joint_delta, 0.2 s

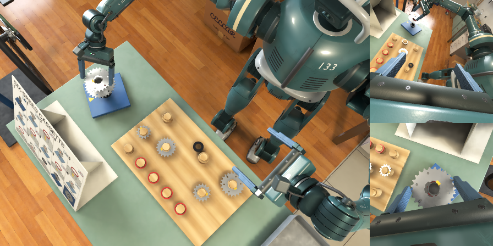R joints 51 91 -60 84 -68 53 -39, 463 -554 162, 51 21 -83, 39 -92 1, 97. L joints 84 28 -45 84 -56 91 -20, 443 33 449, -26 -81 -53, -95 11 30, 110. Torso joints 428. Base. Camera 665 -16 1084, -27 -18 -95, -61 80 2

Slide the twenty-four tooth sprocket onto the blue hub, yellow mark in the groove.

R495495496488507494485489
